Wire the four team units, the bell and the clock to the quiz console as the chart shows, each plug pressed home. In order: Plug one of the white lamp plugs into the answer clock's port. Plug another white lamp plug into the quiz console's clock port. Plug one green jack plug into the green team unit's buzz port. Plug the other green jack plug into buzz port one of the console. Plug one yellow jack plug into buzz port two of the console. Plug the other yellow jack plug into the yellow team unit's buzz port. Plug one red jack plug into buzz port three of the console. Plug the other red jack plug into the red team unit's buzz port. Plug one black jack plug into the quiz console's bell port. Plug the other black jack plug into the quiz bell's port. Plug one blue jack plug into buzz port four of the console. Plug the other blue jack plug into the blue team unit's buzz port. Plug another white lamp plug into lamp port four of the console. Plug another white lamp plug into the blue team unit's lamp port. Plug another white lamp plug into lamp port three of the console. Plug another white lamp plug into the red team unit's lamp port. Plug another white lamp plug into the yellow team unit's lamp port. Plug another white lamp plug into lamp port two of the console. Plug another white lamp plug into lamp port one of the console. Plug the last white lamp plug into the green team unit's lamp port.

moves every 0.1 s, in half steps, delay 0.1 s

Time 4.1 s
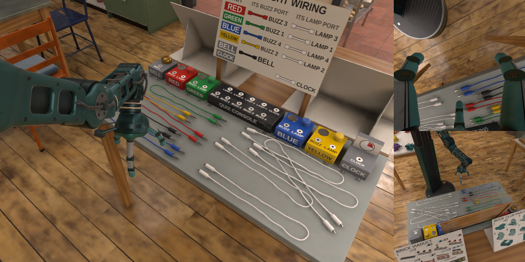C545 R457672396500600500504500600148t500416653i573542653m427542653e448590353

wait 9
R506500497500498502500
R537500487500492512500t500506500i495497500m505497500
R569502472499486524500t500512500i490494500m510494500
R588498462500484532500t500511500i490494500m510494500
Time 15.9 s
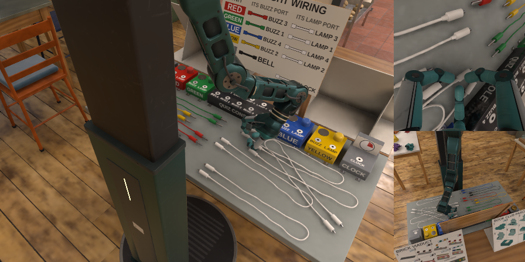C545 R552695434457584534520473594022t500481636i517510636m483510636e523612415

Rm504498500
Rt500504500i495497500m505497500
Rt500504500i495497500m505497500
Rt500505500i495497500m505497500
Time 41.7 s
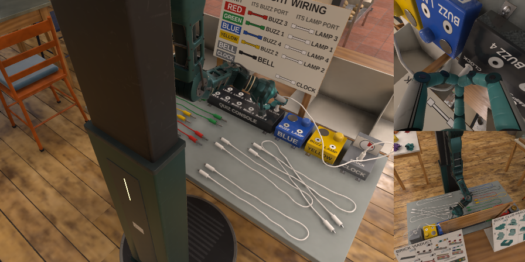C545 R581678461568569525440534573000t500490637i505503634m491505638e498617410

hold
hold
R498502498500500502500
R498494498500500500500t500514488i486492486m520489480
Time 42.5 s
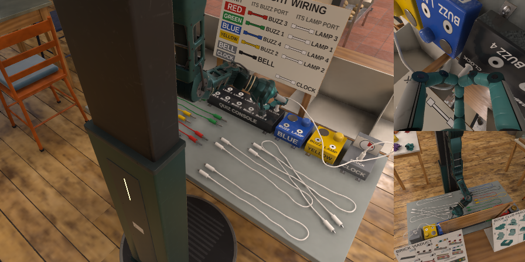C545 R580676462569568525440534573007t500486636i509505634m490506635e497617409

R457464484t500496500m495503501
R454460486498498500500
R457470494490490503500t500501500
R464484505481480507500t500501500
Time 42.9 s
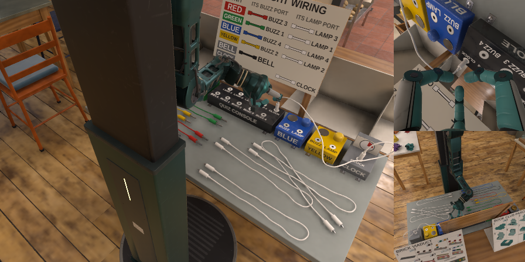C545 R572669459568569525439534571023t500479637i516510636m483510636e493617401

R467494509473476508500
R467496511473474506500
R465498509473474506500
R463498507473474506500
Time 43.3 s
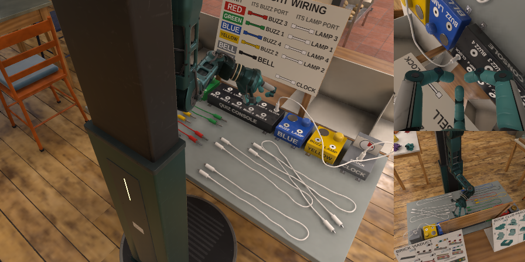C545 R564667460561576522426543553023t500480637i517510636m483510636e492617397

R463500507475474506500
R463504507475472508500
R462506505475472508500
R462508505475472508500
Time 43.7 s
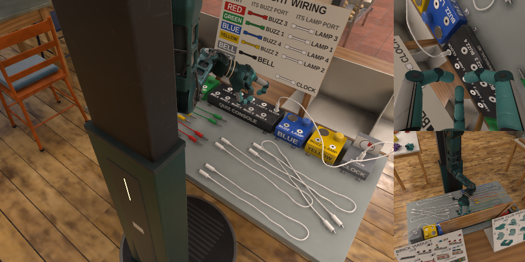C545 R556668462553583518417547529023t500480637i517510636m483510636e492616394

R463510507475474508500
R465510507475474508500
R464510505475474508500
R464512503475472508500
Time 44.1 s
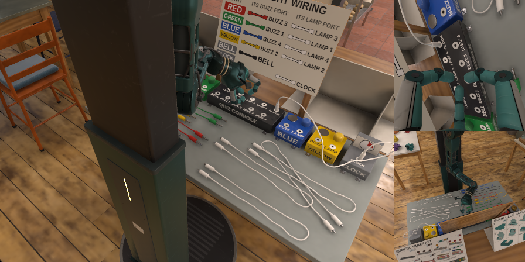C545 R548670463546588511411546503023t500480637i517510636m483510636e493616393

R466512503473472506500
R468512502475472506500
R468510502475472506500
R466508503475472508500
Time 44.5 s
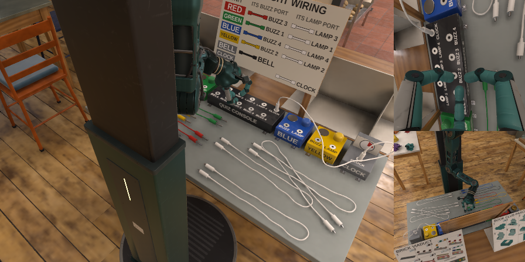C545 R541673463541591503412541477023t500480637i517510636m483510636e494616392

R466508501477472507500
R466508501477472505500
R463506497477472505500
R461506497477470505500
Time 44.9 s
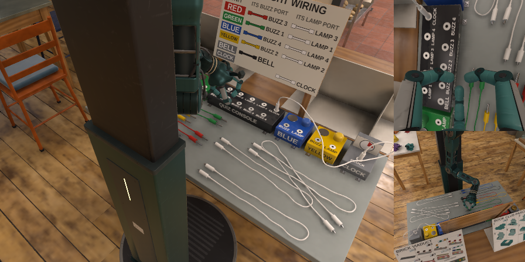C545 R534674463538592494417531453023t500480637i517510636m483510636e495616392

R461506493478470505500
R461506493478470505500
R460506491477472507500
R460508491477472507500
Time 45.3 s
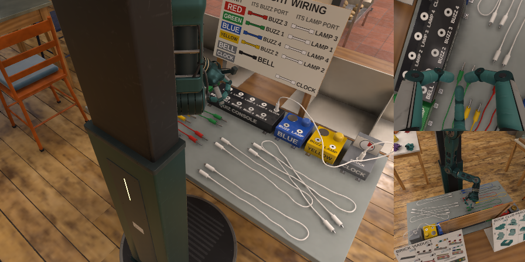C545 R525675461537592488429519432023t500480637i517510636m483510636e497616391

R461510493477470507500
R463512495477470507500
R467514496477470507500
R469514498477472505500
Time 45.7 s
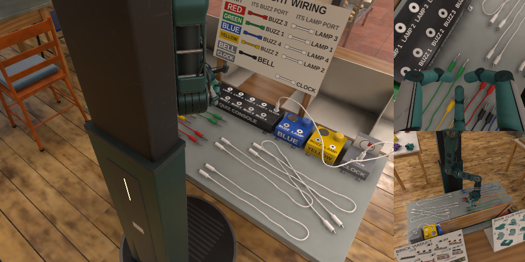C545 R517677460537591480445503417023t500480637i517510636m483510636e499616392

R474516502477472505500
R477516505477470507500
R479518511479470507500
R480518515479472507500
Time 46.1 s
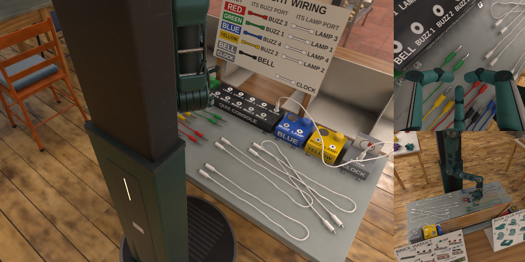C545 R512681460538588472464486408023t500480637i517510636m483510636e499616395

R484516514482476504500
R489512512486482504500
R495508507492490503500
hold
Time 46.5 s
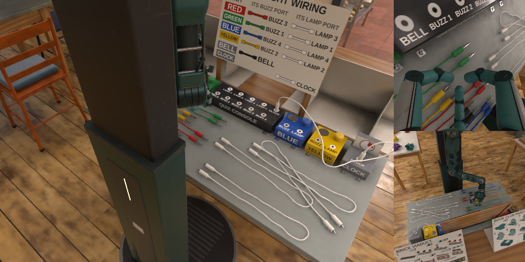C545 R509684462541586468480474405023t500480637i517510636m483510636e498617401

hold
hold
hold
R518524487
R535544477
